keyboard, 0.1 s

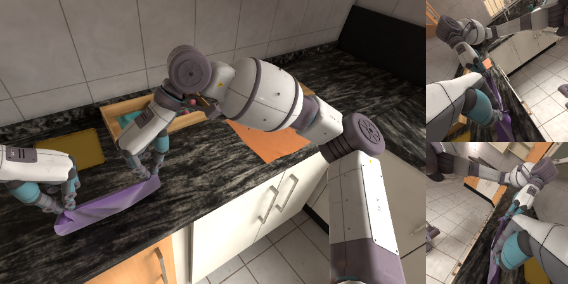R -120 448 356, 0 100 -1, -85 -1 -53, 0, tips 22 47 152, 25 65 154, 8 56 78. L -271 449 262, -1 100 1, -85 0 -53, 0, tips 21 -46 154, 25 -65 155, 9 -56 79. Base. Camera 662, 5 70 72, 100 -7 0

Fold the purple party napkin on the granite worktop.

R> r13 L> r14
